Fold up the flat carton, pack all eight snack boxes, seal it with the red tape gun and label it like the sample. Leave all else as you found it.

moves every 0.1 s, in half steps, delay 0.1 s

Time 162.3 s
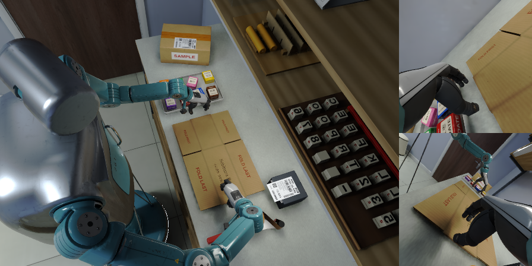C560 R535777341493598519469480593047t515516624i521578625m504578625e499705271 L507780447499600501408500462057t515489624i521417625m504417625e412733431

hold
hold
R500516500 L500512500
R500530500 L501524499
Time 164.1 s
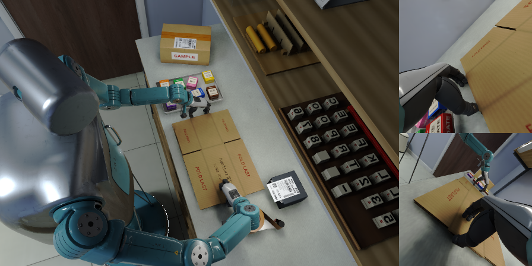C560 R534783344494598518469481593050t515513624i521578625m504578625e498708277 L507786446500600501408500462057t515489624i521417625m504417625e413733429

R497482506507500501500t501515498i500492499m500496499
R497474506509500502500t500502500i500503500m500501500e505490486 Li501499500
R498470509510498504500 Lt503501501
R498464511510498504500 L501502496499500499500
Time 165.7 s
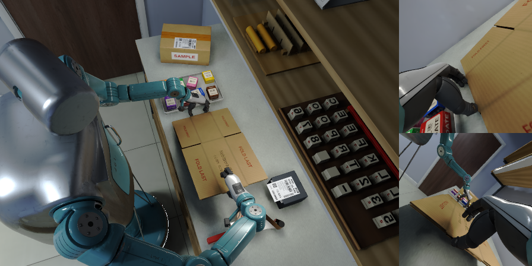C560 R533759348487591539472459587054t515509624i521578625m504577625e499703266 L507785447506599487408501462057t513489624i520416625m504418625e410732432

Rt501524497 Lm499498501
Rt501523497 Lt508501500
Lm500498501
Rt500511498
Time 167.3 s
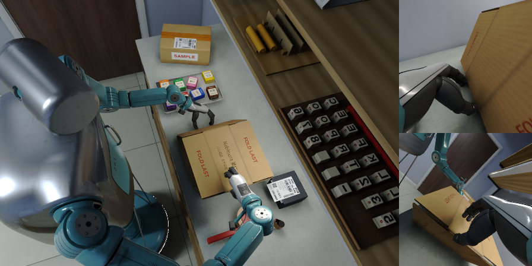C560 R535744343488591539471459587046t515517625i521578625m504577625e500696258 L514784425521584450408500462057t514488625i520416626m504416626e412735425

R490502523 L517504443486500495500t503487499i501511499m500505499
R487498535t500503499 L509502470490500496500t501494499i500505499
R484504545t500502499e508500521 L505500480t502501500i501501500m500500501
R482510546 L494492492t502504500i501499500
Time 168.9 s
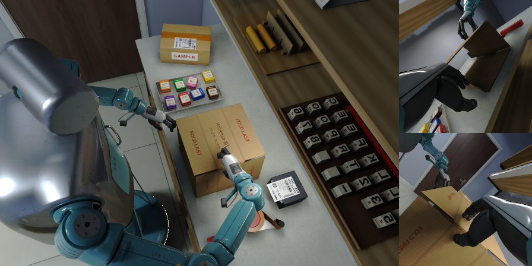C560 R528743364487590541471457585048t515516624i521577625m504581626e503698270 L468762410538592501412536531035t516477624i521428625m505426625e358721431

R480538558494500500500i500501500m500490499 L497488470557540476500t501485497i500511498m500507499e495490512
R481538553490500499500m500489498 L497490470556538478500t499500500i500501500m500502500
R484538547487500496500 L499492472556538478500t500502500i500498500
R486534542487500496500m500490497 L502496474558538477500
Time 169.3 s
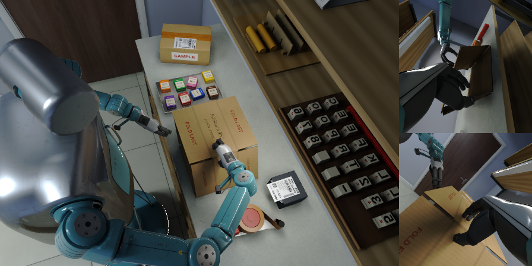C560 R524750376487592538471460587047t515516625i521578625m504578626e503700281 L468759404557579524432529567024t516471623i521434625m505430625e358719433

R490526532490502496500t500500499 L513504477558538477500t500504501
R492516520494502497500m500497498 L526512478557540476500
R496508510i500499500m501499500 L539520478557540476500
Rm501501500 L537522483550534481500
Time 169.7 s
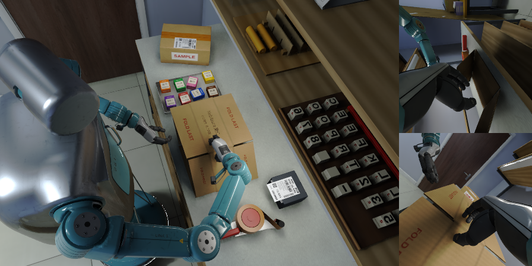C560 R522754381489594533471465589043t515516624i521578625m504571623e503701285 L472759400577554534458504591033t515477624i521429625m505429625e364721437

Rm501503501 L524514492529520489500
R502496491m500505502
R511476464509500502500m500506502
R522458434514500505500m500505501e498492434
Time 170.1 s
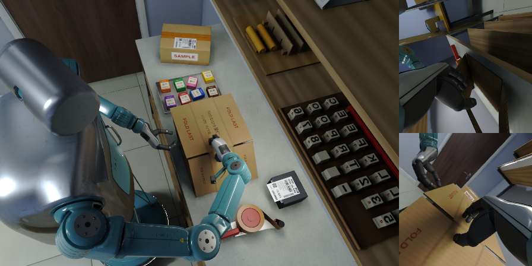C560 R522753380489594533471465589045t515516624i521577625m505574625e503701282 L477761398585542533469489594033t515477625i521429625m505429625e368722439

R527454417513500504500m500504501
R529456415
R527466417501498501500
R527474419
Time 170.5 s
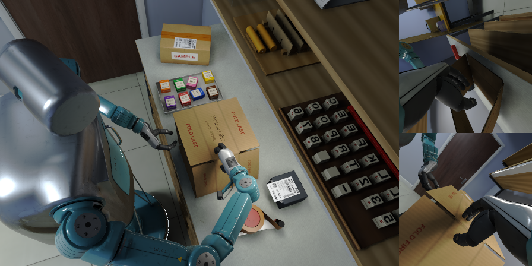C560 R528744364487591540472458586047t515516624i521577625m505579626e502697267 L477761398585542533469489594033t515477625i521429625m505429625e368722439

R525484425m500499499e492482455
R520490440
R511496467
R504500490
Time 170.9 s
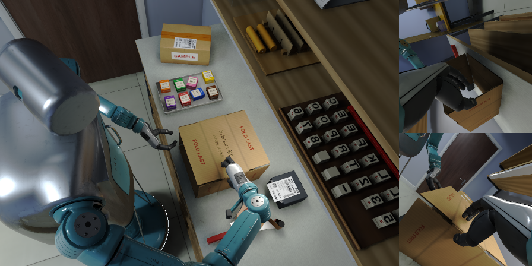C560 R533741349487591540471458586047t515516624i521577625m505578625e501695260 L477761398585542533469490594033t515477625i521429625m505429625e368722439

L500500500
hold
R494496492t500504500i500496500m500497500
R477482463501502496500t500505500i500495500m500496500
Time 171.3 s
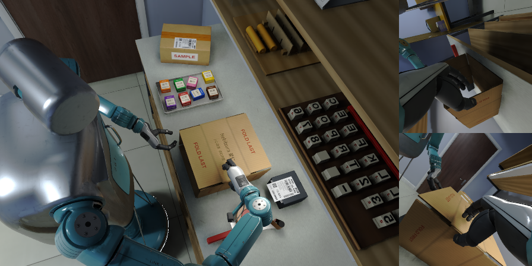C560 R532741348487591540471458586046t515516624i521577625m505577625e501695260 L477761398585542533469490594033t515477625i521429625m505429625e368722439

R456472438500502492500i500495500m500496500
R433478434501504487500t500504500i500496500m500496500
R418492441502506480500t501504500i500497500m500499500e442470401
R410504448502508472500t500499500i500499500e432462403
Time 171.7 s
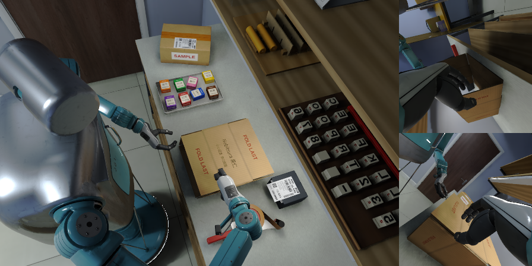C560 R520737336497591541470461587035t515522624i521571625m505573625e491690240 L477761398585542533469490594033t515477625i521429625m505429625e368722439

R409514455503508464500t500502500i500498500m500499500e430460414
R418530466502510456500t501513497i500491498m500495499
R435538479502512450500t500501500i500501500m500498500
R459530492504510460500
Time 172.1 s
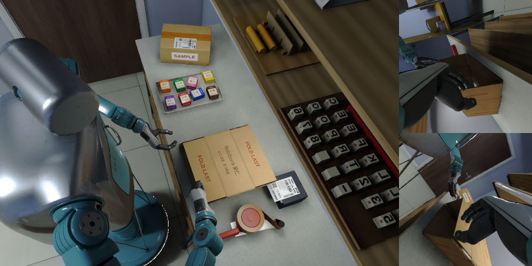C560 R505742328529587540466470589024t516529623i521565624m505570624e478682225 L477761398585542533469490594033t515477625i521429625m505429625e368722439

R476520497503506473500
R483518498502504480500
R480518498502504480500
R480518498500504479500
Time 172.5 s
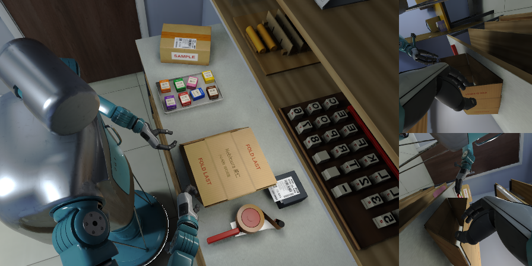C560 R501746327545580541465474590033t515523624i521571625m505571625e474684223 L477761398585542533469490594033t515477625i521429625m505429625e368722439

R480518498500506479500
R481520497502506477500
R480524495502506474500e440548494
R480524495500508473500e435550497
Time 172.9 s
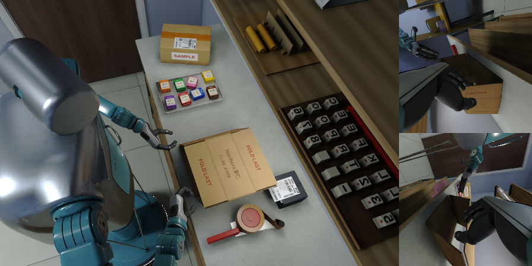C560 R497750327559571540465478591033t515523624i521571625m505571625e463694221 L477761398585542533469490594033t515477625i521429625m505429625e368722439

R480526498502508472500e425554502
R488536513503510464500
R496550531501512457500
R505550542500510462500
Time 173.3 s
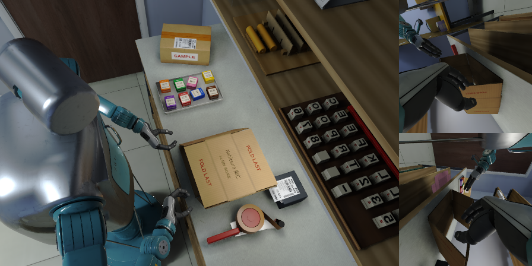C560 R495756329577553536467485593033t515523624i521571625m505571625e444710226 L477761398585542533469490594033t515477625i521429625m505429625e368722439

R512538543500508470500
R511520529501504484500
R505508513
hold
